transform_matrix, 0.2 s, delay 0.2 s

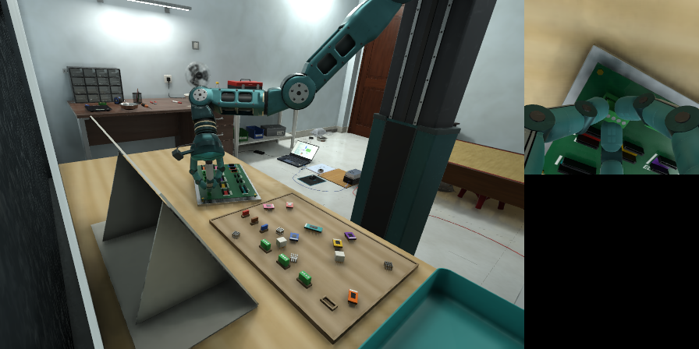R 513 -126 49, -3 -3 -100, -13 -99 3, 9, tips 0 -12 151, 11 6 151, -12 7 151. Base. Camera 681 582 400, -40 -83 -39, -91 41 7
matrix: 0.991 -0.128 -0.035 0.513 -0.129 -0.991 -0.027 -0.126 -0.031 0.032 -0.999 0.049; gripper: 0.009; thumb: 0.000 -0.012 0.151; index: 0.011 0.006 0.151; middle: -0.012 0.007 0.151
base: 0.000 0.000 0.000

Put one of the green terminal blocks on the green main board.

matrix: 0.991 -0.128 -0.036 0.512 -0.129 -0.991 -0.027 -0.125 -0.032 0.031 -0.999 0.043; gripper: 0.012; thumb: 0.000 0.007 0.140; index: -0.017 -0.008 0.130; middle: 0.016 -0.007 0.131
